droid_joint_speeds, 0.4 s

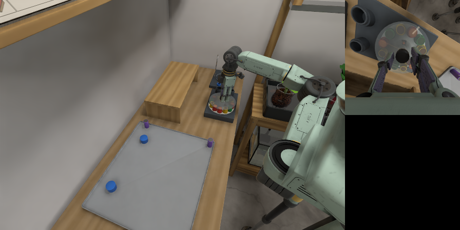R joints 90 110 -85 93 -69 94 137, 619 -341 114, 0 0 -100, -73 68 0, 42. Torso joints 618. Base. Camera 295 427 762, 49 -51 -71, -74 -67 -3

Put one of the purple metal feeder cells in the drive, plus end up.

[0.00, 0.05, 0.05, -0.03, 0.05, 0.05, -0.02, 0.65, 0.000, 0.000, 0.000, 0.000]
